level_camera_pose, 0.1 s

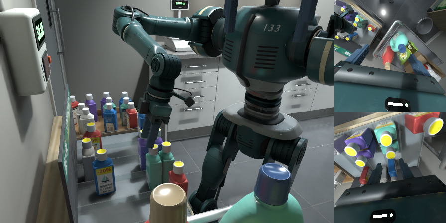R -49 367 606, -23 97 -7, 31 0 -95, 47. L 152 49 422, 0 100 0, 67 0 -74, 110. Base. Camera 529, 1 42 91, 100 -1 0
R488592401477597493531500405047 L538512356500600500567500426110 B500500500

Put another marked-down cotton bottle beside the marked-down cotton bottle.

R475589403477597493531500405047
